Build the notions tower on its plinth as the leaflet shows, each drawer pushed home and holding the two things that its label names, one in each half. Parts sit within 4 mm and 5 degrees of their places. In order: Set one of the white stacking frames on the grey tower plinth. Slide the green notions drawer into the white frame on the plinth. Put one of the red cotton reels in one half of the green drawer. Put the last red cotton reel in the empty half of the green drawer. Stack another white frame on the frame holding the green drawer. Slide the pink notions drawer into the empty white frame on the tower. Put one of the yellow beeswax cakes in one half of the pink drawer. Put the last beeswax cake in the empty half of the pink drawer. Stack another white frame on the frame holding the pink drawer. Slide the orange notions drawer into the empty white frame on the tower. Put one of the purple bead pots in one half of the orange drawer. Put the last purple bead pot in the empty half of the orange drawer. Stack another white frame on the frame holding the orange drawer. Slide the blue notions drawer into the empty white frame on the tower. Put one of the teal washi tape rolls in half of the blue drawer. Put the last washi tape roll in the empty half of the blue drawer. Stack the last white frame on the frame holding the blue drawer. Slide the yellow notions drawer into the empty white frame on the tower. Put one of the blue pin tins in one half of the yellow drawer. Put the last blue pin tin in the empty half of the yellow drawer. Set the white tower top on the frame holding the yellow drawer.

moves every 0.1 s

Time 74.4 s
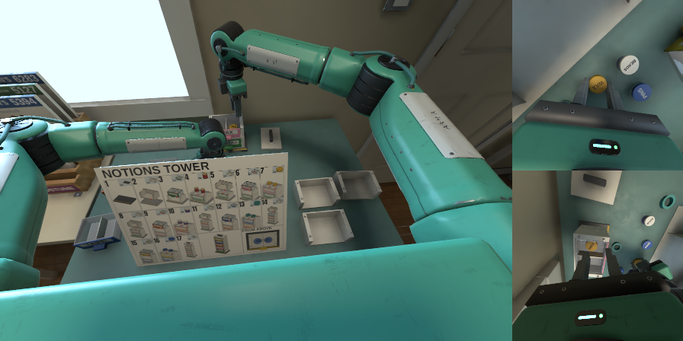C555 R481607382501600500548500412030e564555339 L460648335487598485429501570032e383571309 E494554

R539497475501453498500
R541499473501452498500
R541500472502453498500 L500497499
R540500472502453499500 L500494499
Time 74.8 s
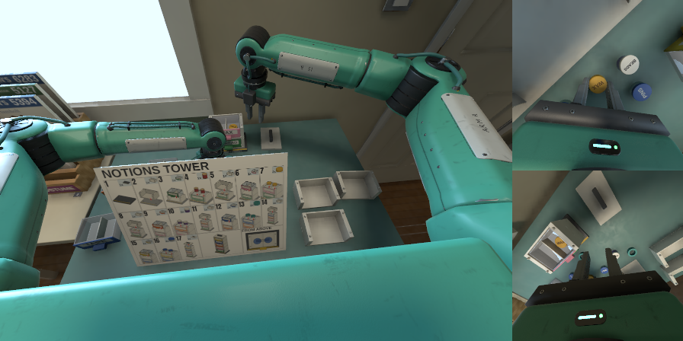C555 R498606371502600505594500466030e585555335 L459647335486598485429501570032e383571308 E494554

R539500471502452499500 L500487500500501500500
R538500470502452499500 L500479501500503500500
R536500469502453500500 L501471503500505500500
R535500467501453500500e544501476 L502466507500508500500e503480504
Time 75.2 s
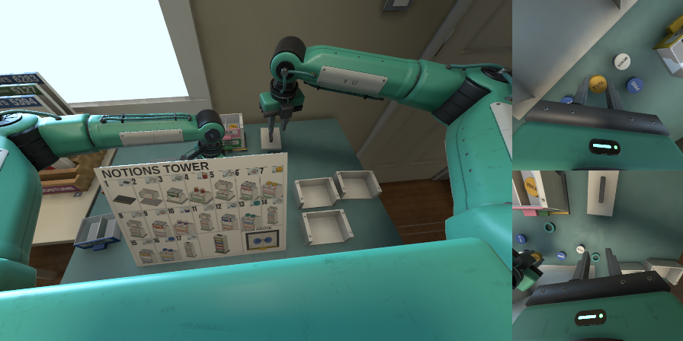C555 R515606358497600508593499537030e606556327 L459639336486598486432500573032e382567309 E494554

R534500466501453500500e543501473 L504463515500511500500e509478507
R533500465501452501500e541504472 L504463523500514500500e512480508
R531500464501452501500e539504470 L505464528500515500500e514482509
R530500462501453501500 L506465532500516500500e518483510
